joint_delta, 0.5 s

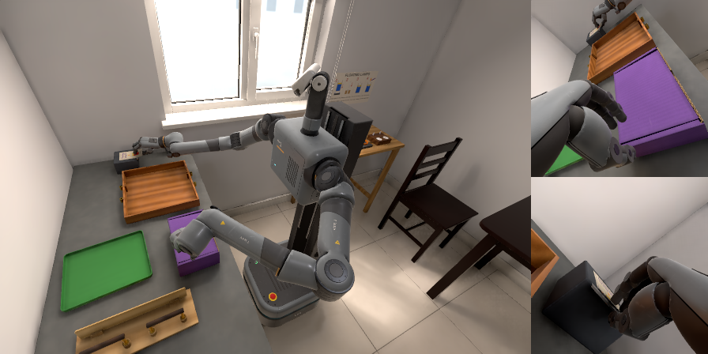R joints 13 47 0 63 23 -5 8, 663 -654 81, 59 -36 -72, 77 -2 64, 8, tips 17 37 122, 25 63 124, 6 59 125, -13 40 65. L joints 50 65 -48 113 94 -60 -24, 543 118 142, 1 -1 -100, -26 97 -1, 35, tips 17 -21 124, 26 -72 125, 6 -73 125, -13 -40 66. Torso joints 614. Base. Camera 571 632 860, -39 -68 -62, -90 43 9

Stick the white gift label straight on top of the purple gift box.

R490529508551505452521493t500505499i500497499m500493498r500501497 L500499500499500500500501t500500500i500500500m500500500r500500500 B500500500
